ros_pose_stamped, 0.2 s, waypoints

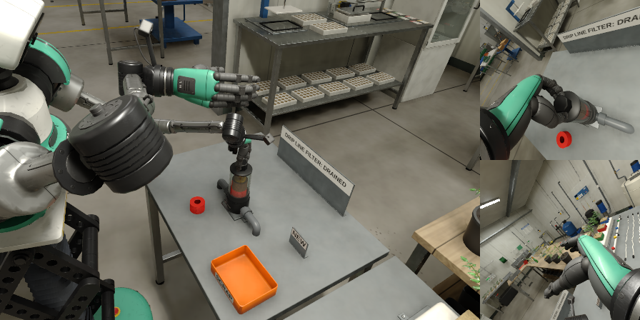R 476 -57 596, 92 36 -14, 38 -91 15, 96, tips 15 -12 123, 21 106 124, 4 106 125, -13 107 122, -28 104 102. L 576 107 210, 0 -2 -100, -53 -85 2, 31, tips 12 -23 124, 24 -69 125, 6 -69 125, -10 -42 57, -21 -41 52. Base. Camera 241 -728 910, 29 74 -61, 95 -31 8
right_pose: {position: {x: 0.4757, y: -0.0566, z: 0.5964}, orientation: {x: -0.729, y: -0.195, z: -0.652, w: 0.072}}
right_gripper: {position: 0.0960}
right_thumb: {thumb_x: 0.0150, thumb_y: -0.0120, thumb_z: 0.1231}
right_index: {index_x: 0.0211, index_y: 0.1056, index_z: 0.1242}
right_middle: {middle_x: 0.0040, middle_y: 0.1063, middle_z: 0.1253}
right_ring: {ring_x: -0.0125, ring_y: 0.1067, ring_z: 0.1216}
right_little: {little_x: -0.0281, little_y: 0.1044, little_z: 0.1022}
left_pose: {position: {x: 0.5759, y: 0.1074, z: 0.2103}, orientation: {x: 0.961, y: -0.278, z: 0.000, w: 0.008}}
left_gripper: {position: 0.0311}
left_thumb: {thumb_x: 0.0119, thumb_y: -0.0230, thumb_z: 0.1243}
left_index: {index_x: 0.0241, index_y: -0.0692, index_z: 0.1252}
left_middle: {middle_x: 0.0060, middle_y: -0.0689, middle_z: 0.1245}
left_ring: {ring_x: -0.0096, ring_y: -0.0415, ring_z: 0.0572}
left_little: {little_x: -0.0215, little_y: -0.0414, little_z: 0.0518}
base: {forward: 0.0000, left: 0.0000, turn_left: 0.000}

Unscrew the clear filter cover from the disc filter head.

right_pose: {position: {x: 0.4761, y: -0.0555, z: 0.5963}, orientation: {x: -0.729, y: -0.195, z: -0.652, w: 0.072}}
left_pose: {position: {x: 0.5772, y: 0.1071, z: 0.2119}, orientation: {x: 0.958, y: -0.286, z: 0.000, w: 0.008}}
left_gripper: {position: 0.0329}
left_thumb: {thumb_x: 0.0134, thumb_y: -0.0227, thumb_z: 0.1244}
left_index: {index_x: 0.0241, index_y: -0.0712, index_z: 0.1252}
left_middle: {middle_x: 0.0060, middle_y: -0.0693, middle_z: 0.1245}
left_ring: {ring_x: -0.0099, ring_y: -0.0405, ring_z: 0.0578}
left_little: {little_x: -0.0214, little_y: -0.0414, little_z: 0.0527}
